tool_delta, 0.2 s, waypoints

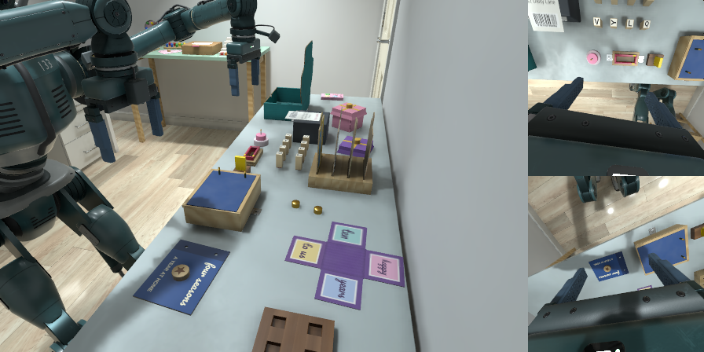R -239 244 543, 0 100 0, 43 0 90, 110. L -56 254 937, 0 100 0, -43 0 -90, 110. Base. Camera 470, -1 51 86, 100 2 0

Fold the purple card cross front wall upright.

R500500500500500500500 L500500500500500500500 B547473514
